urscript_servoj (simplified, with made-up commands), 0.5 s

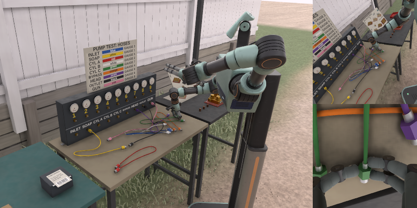R joints -12 43 94 33 -92 67, 317 -502 4, -19 -17 -97, 45 -89 7, 11, tips 0 -16 128, 12 11 130, -12 13 131. L joints 2 137 135 36 50 133, 351 99 553, 4 -94 -34, -91 11 -40, 126, tips 0 102 126, 12 -103 129, -12 -103 129. Torso joints 828. Base. Camera 487 1387 981, 0 -91 -42, -100 -2 3
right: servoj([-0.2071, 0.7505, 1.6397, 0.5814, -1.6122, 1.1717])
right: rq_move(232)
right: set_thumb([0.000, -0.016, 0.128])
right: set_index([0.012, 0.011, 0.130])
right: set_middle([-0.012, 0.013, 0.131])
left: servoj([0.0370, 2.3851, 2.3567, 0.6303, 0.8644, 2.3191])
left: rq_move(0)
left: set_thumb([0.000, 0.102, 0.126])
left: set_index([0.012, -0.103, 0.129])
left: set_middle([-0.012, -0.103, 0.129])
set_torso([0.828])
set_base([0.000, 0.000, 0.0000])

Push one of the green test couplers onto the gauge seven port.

right: servoj([-0.0809, 0.7591, 1.7564, 0.5462, -1.7854, 0.8784])
right: rq_move(255)
right: set_thumb([0.000, -0.008, 0.124])
right: set_index([0.012, 0.004, 0.126])
right: set_middle([-0.012, 0.003, 0.125])
left: servoj([0.0336, 2.3865, 2.3538, 0.6313, 0.8665, 2.3173])
left: set_thumb([0.000, 0.102, 0.125])
left: set_index([0.012, -0.103, 0.128])
left: set_middle([-0.012, -0.103, 0.128])
set_base([0.000, 0.000, 0.0002])
